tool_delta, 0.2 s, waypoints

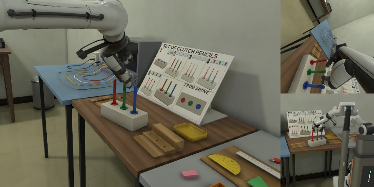R -45 226 813, 43 86 28, -45 -7 89, 23, tips 21 36 176, 22 98 178, 9 62 104, -14 56 92, -30 55 84. Camera 388, 2 32 95, 100 -6 0

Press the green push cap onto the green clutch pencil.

R492495480t500500500i500500500m500500502r499501502l500501501
